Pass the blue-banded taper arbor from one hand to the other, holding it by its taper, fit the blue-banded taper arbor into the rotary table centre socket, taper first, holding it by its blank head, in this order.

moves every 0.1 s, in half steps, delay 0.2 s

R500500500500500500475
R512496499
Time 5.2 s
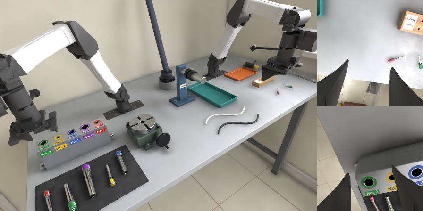C533 R391600370499600501586500551075 L616600445498600500585501553075

R529492496499502498500
R556486490498502497500
R584480480496502498500
R613476466492502499500
R634476454487504499500
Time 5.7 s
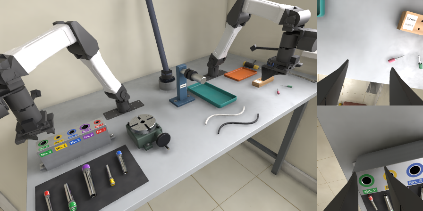C533 R394600369499600501586500551050 L616600445498600500585501553075

R649482451487508499500
R655492457
R656510464493514497500
R652530473498516497500
R647552479503518498500
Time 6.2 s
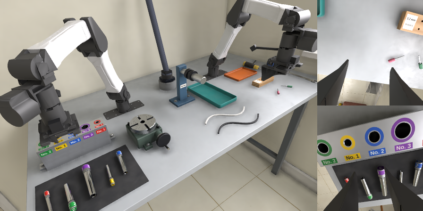C533 R419598360499600497584502554050 L616600445498600500585501553075

R641572484506520501500
R631588488510520503500
R617596493511518505500
R595584496509518506500
R568564499
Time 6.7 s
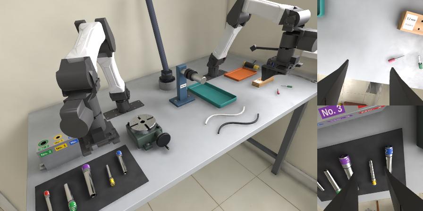C533 R446606356500600499586500552050 L616600445498600500585501553075

R542542497501514504500
hold
hold
hold
R497520502
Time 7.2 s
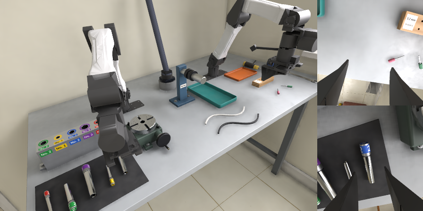C533 R458614356499600501588500547050 L616600445498600500585501553075

R497532500504506499500
R496544498
R498560497505508497500
R498570497
R498568497
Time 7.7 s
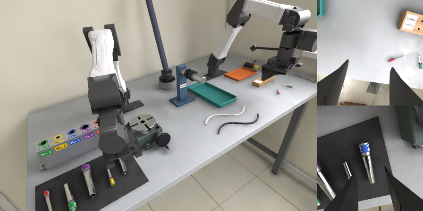C533 R458616355499600501589500545050 L616600445498600500585501553075

R500558497
R502542496
hold
hold
R501518502502504499460
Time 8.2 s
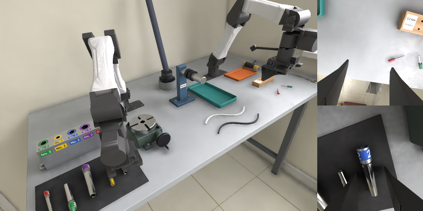C533 R457624355500600502590499544050 L616600445498600500585501553075

R501518504503504498460
R502518506504504499460
R502518506504502499474
hold
hold
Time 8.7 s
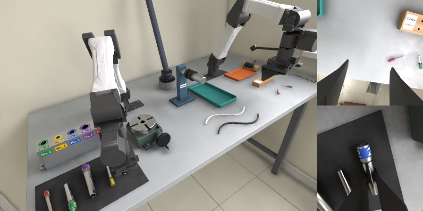C533 R457624354500600500590500544016 L616600445498600500585501553075

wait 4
R503484498499502498500 L500484486493500493475
R505456489495504496500 L495468472485502489500
R506450491499506496500 L482454454478502483500
R509448489504510495500 L466436438472506481500
R517448490508514490500 L449414424462508478500
R525452494512520486500 L433400415457508477500
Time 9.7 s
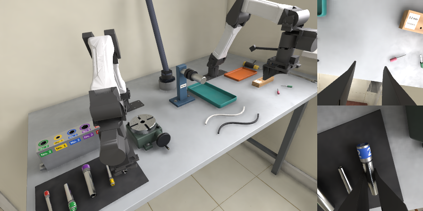C533 R458622353500600500590499543016 L614600443500600498586501551050

R537462501519528479500 L422392413453508479500
R550472501525534473500 L413392412450510481500
R559478505529540468500 L409394413448510485500
R567478504530542466500 L405396418448510488500
R569478508531546464500 L401396423447510491500
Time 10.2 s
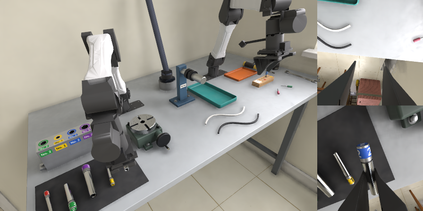C533 R463614349510600502594490533016 L599585429508597476591503542050

R571474511532546463500 L398394425445510495500
R572470513532548463500 L394394430443512499500
R571464511534548461500 L394396433442512502500
R573460510534548461500 L393406438445514502500
R573454510534548461500 L391418442449514504500
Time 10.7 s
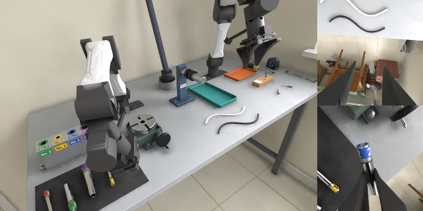C533 R473610349529595510595470509016 L579572417506587451595509529050

R571442511531546461500 L388424445449516507500
R568430513527546459500 L386426446449518507500
R565424513527546459500 L385428449448518510500
R565420515529546458500 L385426449448518510500
R560414516530544459500 L386428446445522509500
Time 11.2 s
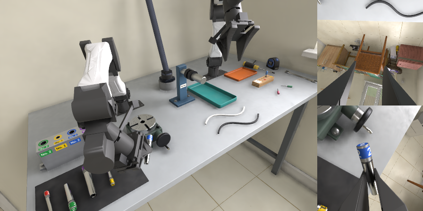C533 R484605350549586515587454482016 L557560409496571430598518512050

R558408516529542458500 L386434446444522508500
R554404518529542458500 L387456440447524505500
R549404521530540456500 L385476434451524503500
R546404527532540455500 L386482436449524504500
R541402527532538455500 L389488436448522502500
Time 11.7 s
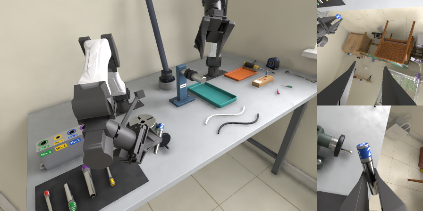C533 R492597353566573516571446454016 L535554401480552417597523491050

R537404532534536454500 L392504441448522502500
R531404537534534454500 L398516445447520501500
R527406545535532453500 L408526452447518498500
R524410552535530453500 L417530458446516499500
R518414561536526450500 L430532466444514498500
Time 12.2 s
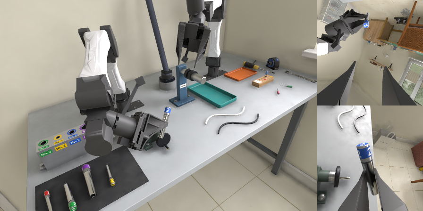C533 R497587360581556515549447431016 L516556394466529411594520471050

R513418564536524450500 L440536474446514496500
R508426563533520453500 L456532482449512497500
R504434558529516458500 L469526490453510496500
R501444546521512463500 L479514495459508497500
R501452533515508470500 L484500499467506499500
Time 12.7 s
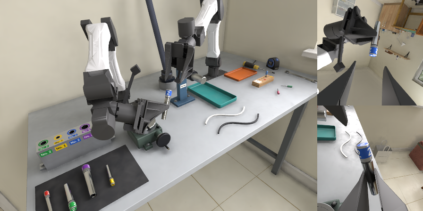C533 R500579373592536513529456415016 L504567391459509409591509459050

R503464518508504477500 L490478497474504501500
R503472508504502485500 L495464496481502504500
R503476500 L498470497486500505500
hold
L497488500
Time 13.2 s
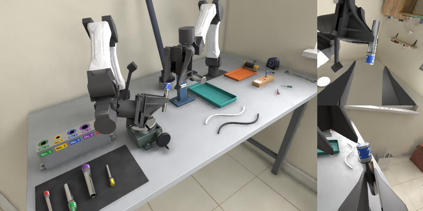C533 R500577379595527512522462410016 L503566391458496410590503457050

hold
L496492498
L492492481495502503500
L488492462495502506500
L481502445499502506500
L474512435502502503500
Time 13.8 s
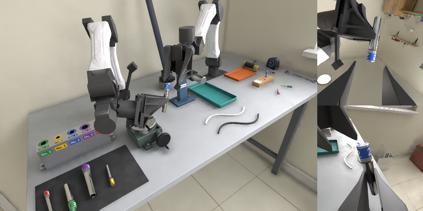C533 R500577378595527512522462410016 L504565390458494409591504458050

L477518440506500501500
R501476504 L481520452
L487520468
hold
L496518488
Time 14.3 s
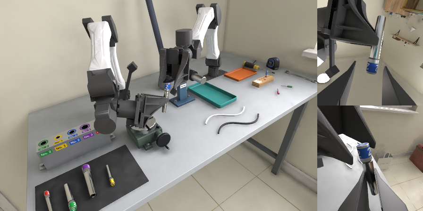C533 R500577378595527512522462410016 L500564381458492410591504458050

L498516490506502501460
L498516490506502501460
L498516490506502501463
hold
L493516493504502499500
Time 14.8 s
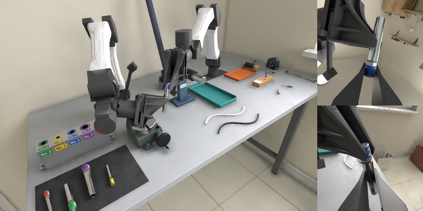C533 R500577378595527512522462410016 L500565380458493409591505458018

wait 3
R501476504499500488540
R501476504499500488540
R501478504499500491540
R501482504498500494528
R501484504498500494500
hold
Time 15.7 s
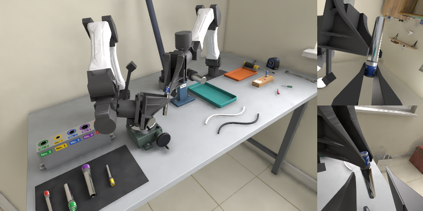C533 R500576378596525512521462410058 L500568379458497409591504458017

R497490500498500497500
R493502493500500503500
R485506489499500506500 L491466494490502507500
R475508488499500508500 L488444496485502510500
R457506484497502510500 L479434498484502509500
R437500483497504510500 L469438497488502504500
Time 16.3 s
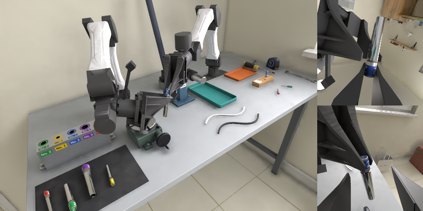C533 R499576378596525512521462410075 L500569380458498409591504458017

R421498478490506507500 L447448501497504500500
R406500468483510504500 L420468505511508495500
R405514466474512498500 L400498514524510488500
R412534469467514491500 L387532524537512479500
R432550477465512488500 L391560533543510474500
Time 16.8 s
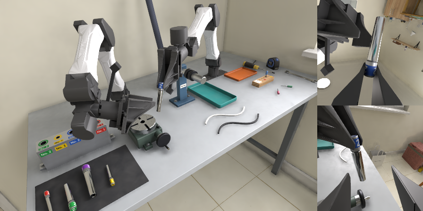C533 R487575371596528503515457411075 L493563380456498410589504456017

R456556487465508485500 L404576538546508472500
R479548495470504485500 L429578538540506474500
R497534502476500487500 L456572528534502479500
R504522502481498491500 L478556518526498484500
L492536506
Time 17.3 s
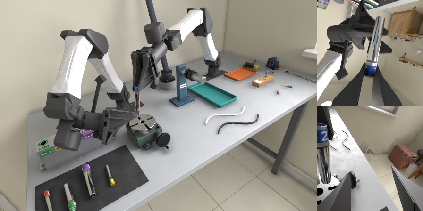C533 R476583368597523493507444418075 L473569386449522417585503448017

R502504499 L500508497505496497500
R500498500496500498500 L506480491497496502500
R499496498 L505464489492498506500
R499494498499502498500 L504460488490498507500
hold
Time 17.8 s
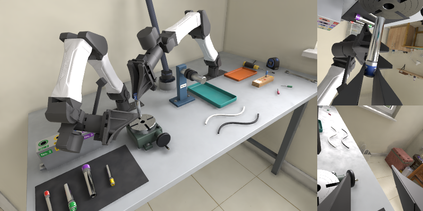C533 R476584368597521492507438422075 L472578389450534420585502448017

hold
L498470484491494509500
L497480478491490511500
L499486474492486513500
L501490470492482513500
L503494469494482512500
L504494470494484512500
L505480479492488510500
L504462488491492509500
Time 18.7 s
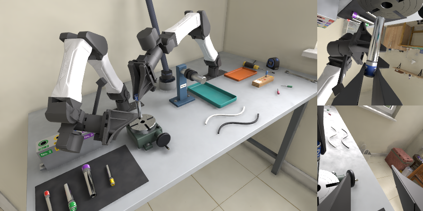C533 R476584368597521492507438422075 L473579387454534418588503452017

L503456490
hold
hold
L503460490492496506500
L506464491492494503500
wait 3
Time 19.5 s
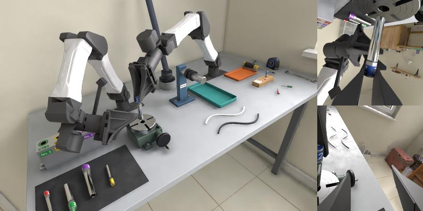C533 R476584368597521492507438422075 L473579387456534417589503455017

hold
L501460492
hold
hold
L495456493491500509500
L491454494490504510500
L489454495
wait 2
L491454494490502510500
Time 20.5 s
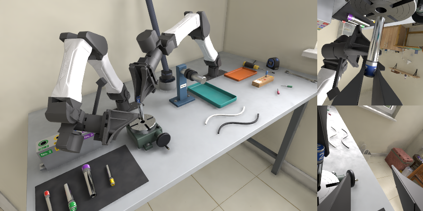C533 R476584368597521492507438422075 L474580387457535417589503455017

hold
L493454493
L493458493
L490478490493502507500
L488500489496502505500
L486512488498502504500
L486522488498502501500
L488534486
L488532486500500503500
L494504487492500510500
L498484490489498515500
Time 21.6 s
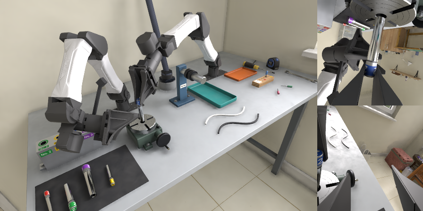C533 R476584368597521492507438422075 L473583387457537418589502454017

L499508488
L498534487492500516500
L498544487492500513500
L495548486494500512500
L495536486
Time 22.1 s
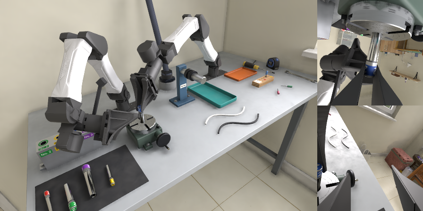C533 R476584368597521492507438422075 L473591387457537417589503455017

hold
hold
hold
L510552503506500498500
L521598519518500487500
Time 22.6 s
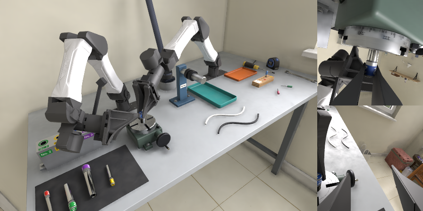C533 R476584368597521492507438422075 L473597386456535417589504455017

L533644536529500479500
L546684551541500468500
L558726569554500459500
L572762584565498449500
L578770590568498447500
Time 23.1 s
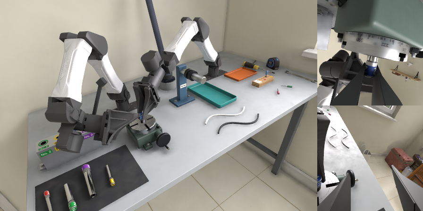C533 R476584368597521492507438422075 L473599387455534418588504453018

L579770591570498446500
L572732581560498453500
L563682568550496463500
L553634558538496471500
L543586548529496479500
L535540536521496488500
L526496526511496495500
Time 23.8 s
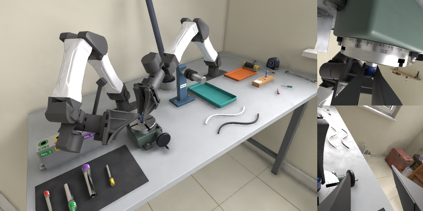C533 R476584368597521492507438422075 L473601387455533417588504453018

L518450515502496503500
L508402504492496510500
L499356491482496520500
L492316481472498527500
L485292476469498532500
L483278473464496535500
L482276474
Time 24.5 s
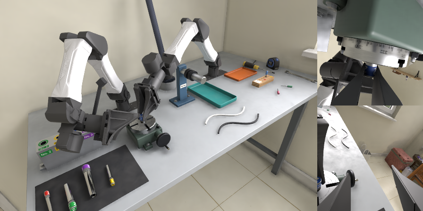C533 R476584368597521492507438422075 L473599386454531417588504453018

L482276474
hold
L483276473
R500500500500500500500 L500500500500500500500
hold
